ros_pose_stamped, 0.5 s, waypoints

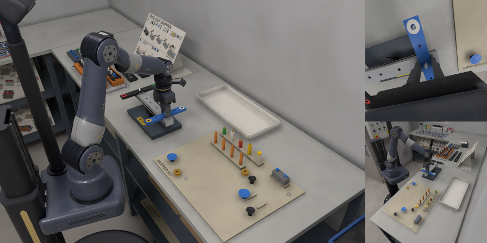R 422 247 119, 0 0 -100, 26 -97 0, 29. Camera 144 -961 972, 23 77 -59, 95 -30 -3
pose: {position: {x: 0.4220, y: 0.2466, z: 0.1188}, orientation: {x: 0.991, y: 0.131, z: 0.000, w: 0.001}}
gripper: {position: 0.0293}

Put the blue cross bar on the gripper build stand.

pose: {position: {x: 0.4216, y: 0.2465, z: 0.1181}, orientation: {x: 0.992, y: 0.126, z: 0.000, w: 0.002}}
gripper: {position: 0.0406}
